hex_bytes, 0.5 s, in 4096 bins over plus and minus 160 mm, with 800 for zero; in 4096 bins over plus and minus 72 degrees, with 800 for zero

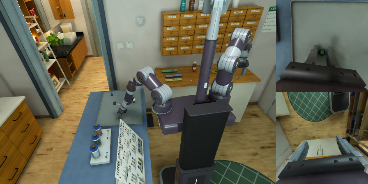R 716 685 1097, 0 100 0, -99 0 -10, 94. L -258 1074 1117, -52 85 11, 22 1 98, 32. Base. Camera 1111, -4 59 81, 100 6 0

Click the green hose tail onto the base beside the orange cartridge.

8008008008008008000007C68048587FD80B7FEFF5800800800
